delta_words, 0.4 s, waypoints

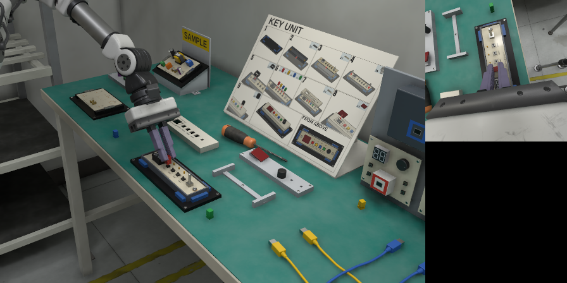R -91 550 910, 37 79 -49, -80 0 -59, 10. Base. Camera 602, 1 49 87, 100 -2 0

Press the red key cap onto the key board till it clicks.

R down 2 tipaway 0 close 10 B500500500
